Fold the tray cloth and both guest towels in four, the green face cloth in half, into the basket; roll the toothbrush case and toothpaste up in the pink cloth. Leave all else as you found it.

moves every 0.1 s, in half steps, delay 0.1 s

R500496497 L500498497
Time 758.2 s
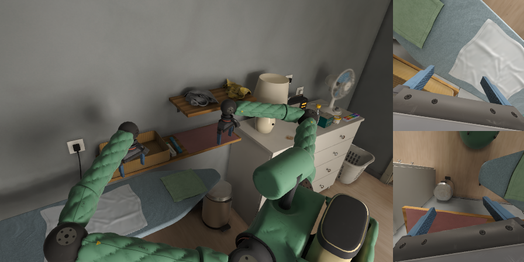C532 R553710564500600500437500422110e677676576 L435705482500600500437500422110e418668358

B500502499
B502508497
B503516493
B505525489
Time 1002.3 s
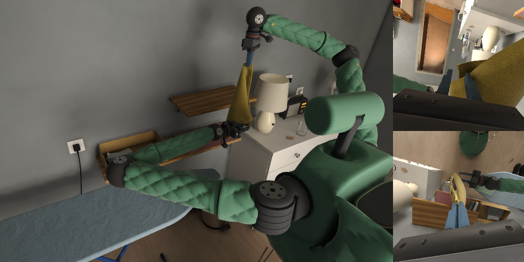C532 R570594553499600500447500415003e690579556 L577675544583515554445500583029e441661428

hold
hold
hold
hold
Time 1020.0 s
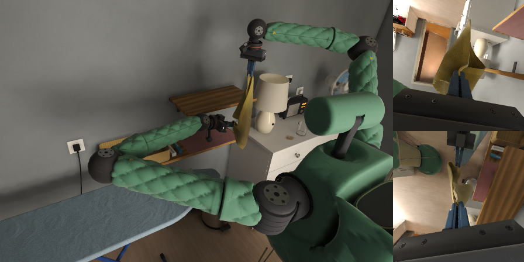C532 R574607553500600501422500563003e700565544 L556667535578536551446500584003e435636408

R505512497500536500500e491494498 L475488483493504512500
R507512498500538500500e492494497 L477488484493504512500
R507514498500538500500e494496498 L477490484493504512500e501480493
R507514498500538500500e492494497 L477488484492504514500
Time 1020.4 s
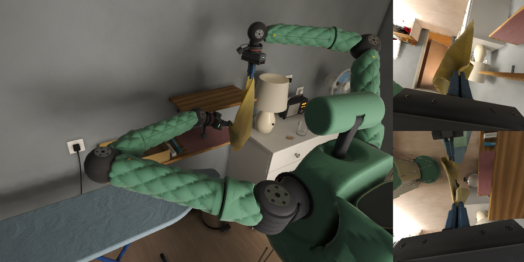C532 R574610553500600500440500580003e701563542 L550665532576544547448500585003e435632404

R508514496500538500500e492492497 L478488483492502514500
R507514495502538501500e492494497 L478492483493502512500
R505514497502538501500e490494497 L480492484493502512500
R504514495500536500500e487494497 L481490485493500512500
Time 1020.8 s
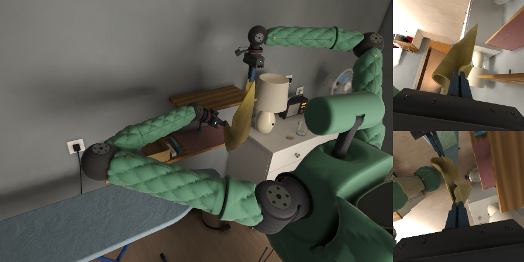C532 R575613552500600500465500594003e702561540 L545663529573554543449500586003e435626400

R504516495499536502500e487492497 L480490487493500512500
R505516497500538500500 L478492485493500512500
R505516497500538500500 L480492484493500512500
R505516497500538500500 L480490484493500512500
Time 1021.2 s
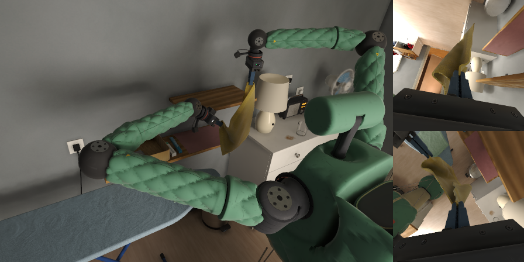C532 R575617552500600500491500600003e702559538 L540662526568562540449500586003e436622397

R505514497500536500500 L480492487493502512500
R507514495500536500500e491516518 L478490485493502512500
R505516497502538501500e491520521 L478490485493500512500
R504516498500538500500e488506508 L480492487493500512500
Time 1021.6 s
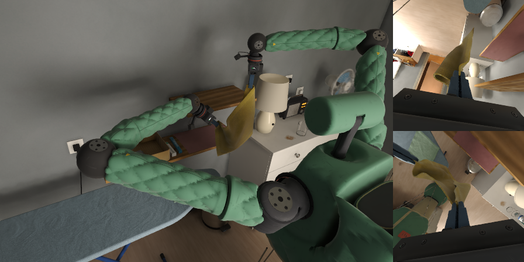C532 R576621551501600500519500598003e702558537 L534661523562570536450500587003e436618394

R505516497500538500500e486494499 L481492485493500512500
R505516494500538500500e488508511 L480492484493500512500
R505516494499536502500e493522525 L481490485493500512500
R505518497499538502500e492516519 L483492486493500512500
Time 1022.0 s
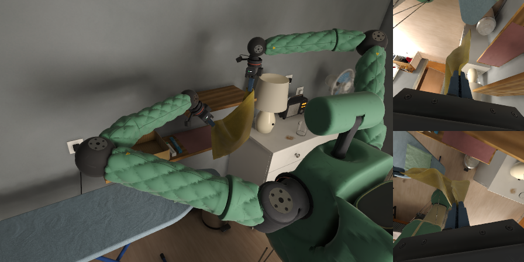C532 R576625550500600500546500589003e702559538 L529660520555577533449500586003e437615392

R507520498499538502500e489502507 L484494488494502511500
R505518497499536502500e489500504 L486494489494502511500
R505518494497538500500e492520519 L484494488494500511500
R507518495497538500500e493526525 L484494488494500511500
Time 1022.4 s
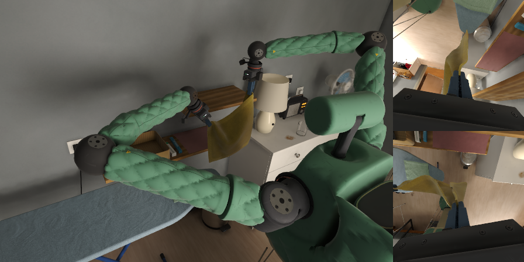C532 R576630550499600499569501573003e703560538 L525659518549582529450500586003e438612390

R505520497498538503500 L484494488494500511500
R505518497498538503500 L486494489494500511500
R507518495499536502500e491506508 L487494487494500511500
R504518495499536502500e493524522 L484492488494500511500
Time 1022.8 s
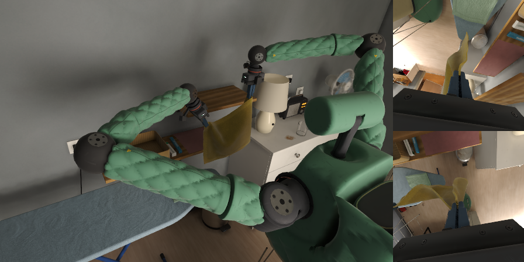C532 R577635549498600497586503550003e704562540 L521658515543587525449500586003e438609389

R504518498499536502500e493522522 L484494488495502509500e505486507
R506520499496538502500e491508511 L483496489495502509500
R505518497496538502500e489498501 L486494489494500511500
R505518494499538502500e492514514 L487492487494500511500
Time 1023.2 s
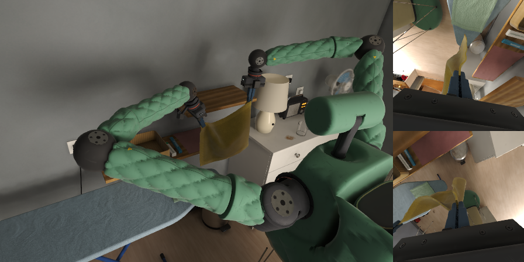C532 R577639549496600497597505525003e705564542 L517657513537591521450500587003e439606388

R505516494499536502500e493528525 L487494487494500511500
R504516498496536502500e491518518 L486496489495500509500
R503516500496538502500e485504506 L488496493494500508500
R501516496497538500500e485500503 L491496493495500506500
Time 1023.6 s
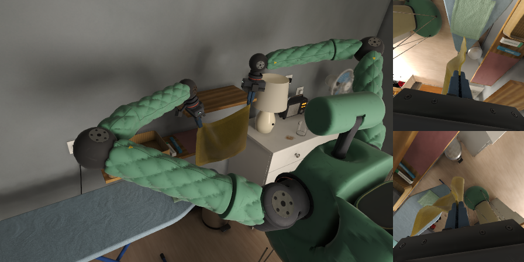C532 R577644548494600496600506494003e705566543 L513657510529594517449500586003e440604387

R501514496496536499500e487520520 L492496491497500508500
R501512496496536499500e490526525 L492496491497502508500
R501514498494538501500e489512514 L493496492497502508500
R501514498496538502500e485498503 L493498492497500508500
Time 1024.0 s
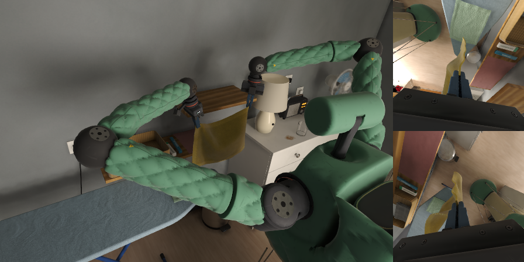C532 R577647548493600495595505470003e705568545 L510657509525596515450500586003e441602387

R501512496496538502500 L492496491497500508500
R499512494497536500500e487512513 L492496491495500506500
R500512497496536499500e488528524 L492498491495500506500
R501514498494536501500 L492498494497500508500
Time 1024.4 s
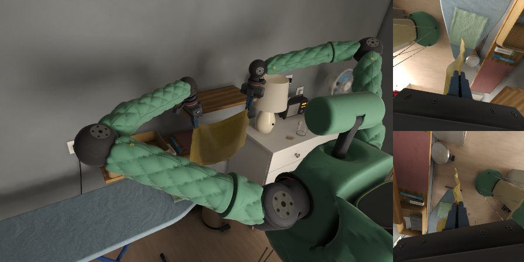C532 R576651547491599494583504444003e705568545 L508656507520597512450500586003e441601387

R501514498494536501500 L492498494497500508500
R502512497496536499500 L493496492497500508500
R501510496497534500500 L493496492497500508500
R501508496497528500500 L495496493496502505500
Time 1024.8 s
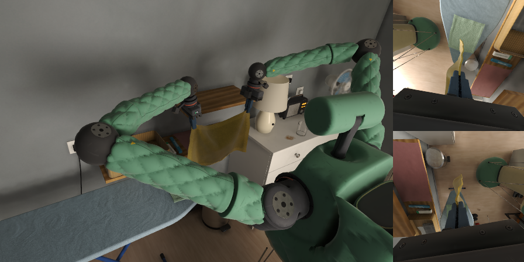C532 R576655547490599493565501424003e705569546 L506657506515598509449500586003e442600387

R501506498497520500500 L498496496498502503500
R500504500499514502500 L500496497
hold
R504498498500502500500
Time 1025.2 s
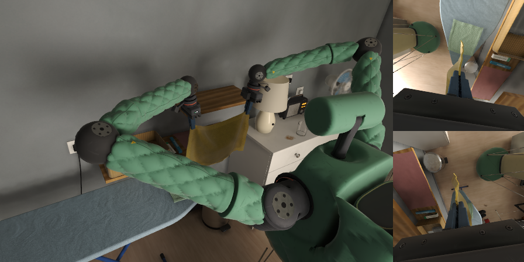C532 R575656547488599493551500414003e704567545 L504657505512599507450500586003e442599388

hold
R504496498
hold
hold
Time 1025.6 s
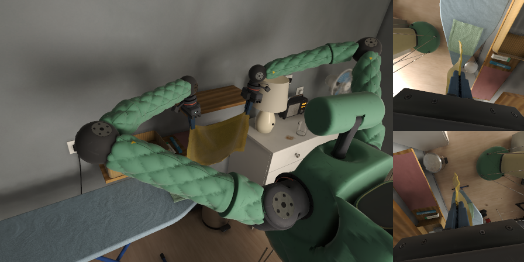C532 R575656547488599493551500414003e704567544 L504657505512599507450500586003e442599388

hold
L504498501
hold
hold
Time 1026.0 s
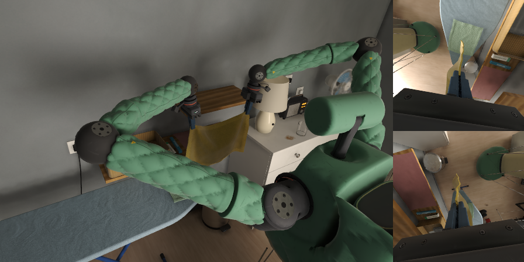C532 R575656547488599493551500414003e704567544 L504657506512599507450500586003e442599388

hold
hold
hold
hold
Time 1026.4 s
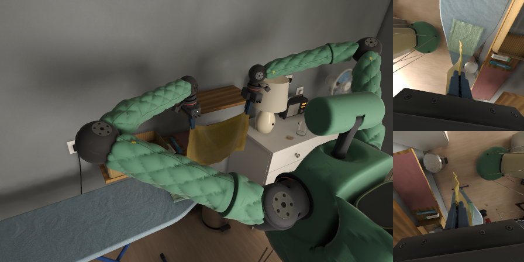C532 R575656547488599493551500414003e704567544 L504657506512599507450500586003e442599388

hold
hold
hold
hold
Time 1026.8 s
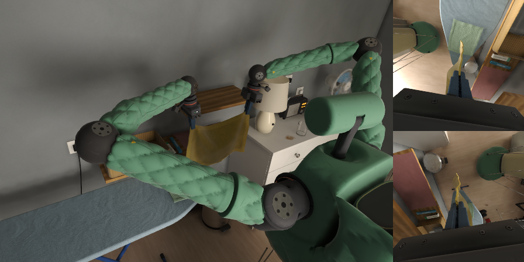C532 R575656547488599493551500414003e704567544 L504657506512599507450500586003e442599388

hold
hold
hold
hold
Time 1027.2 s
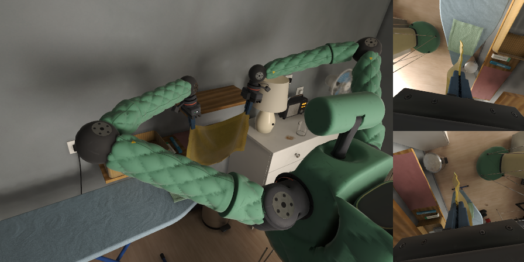C532 R575656547488599493551500414003e704567544 L504657506512599507450500586003e442599388

hold
hold
hold
B500504500
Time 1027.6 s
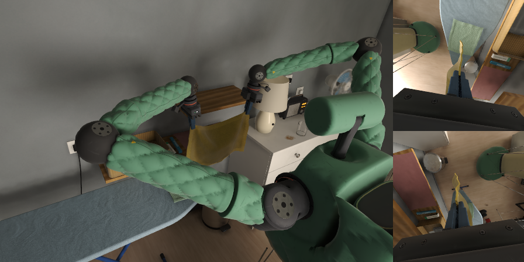C532 R575656547488599493551500414003e704567544 L504657506512599507450500586003e442599388

B500512500
B500519499
B500526499
B500532500
